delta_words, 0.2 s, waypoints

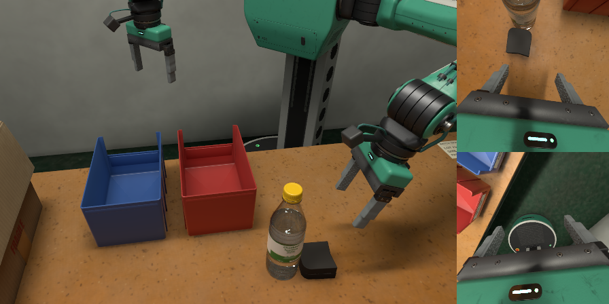R -193 389 842, 0 100 0, -81 0 59, 110. L 227 474 456, -31 95 -2, -7 0 100, 86. Camera 607, 0 61 79, 100 1 0

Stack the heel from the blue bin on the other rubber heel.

R right 0 tipaway 0 L right 14 up 13 away 13 tipaway 0
